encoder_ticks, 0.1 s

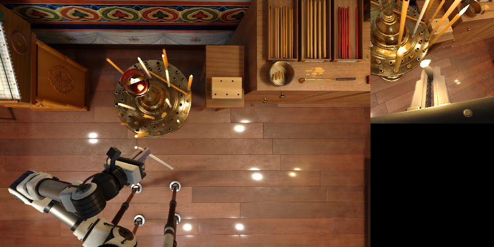R joints -54 90 40 134 76 92 -81, 576 -119 474, 41 -49 -77, -15 -87 47, 6. Torso joints 666. Base. Camera 658 -238 1173, 1 -2 -100, -4 -100 2
1430,3067,2508,3578,2911,3090,1121,6,666,0,0,2048

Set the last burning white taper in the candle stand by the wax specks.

1366,3019,2473,3569,2899,3149,1342,0,664,0,0,2048
